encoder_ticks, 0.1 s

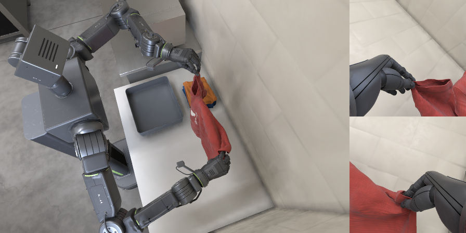R joints -22 58 35 118 79 -24 9, 504 -409 469, 70 37 -61, 69 -14 71, 0, tips 11 33 105, 18 41 105, 2 40 106, -10 38 102, -23 40 92. L joints 96 27 -78 112 34 -42 64, 523 -115 606, 49 -54 -69, -46 51 -73, 0, tips 14 -38 105, 19 -45 106, 2 -39 106, -10 -38 102, -23 -40 91. Torso joints 897. Base. Camera 309 -500 1208, 11 38 -92, 92 -38 -5
1794,2709,2452,3385,2946,1771,2153,0,11,33,105,18,41,105,2,40,106,-10,38,102,-23,40,92,3138,2350,1165,3318,2433,1565,2781,0,14,-38,105,19,-45,106,2,-39,106,-10,-38,102,-23,-40,91,897,0,0,2048

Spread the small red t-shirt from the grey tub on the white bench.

1799,2750,2473,3337,2942,1771,2083,0,15,59,93,16,27,98,4,32,102,-10,39,102,-23,40,92,3132,2279,1163,3266,2391,1521,2802,0,16,-64,93,16,-28,99,4,-32,102,-10,-38,102,-23,-41,91,897,0,0,2048
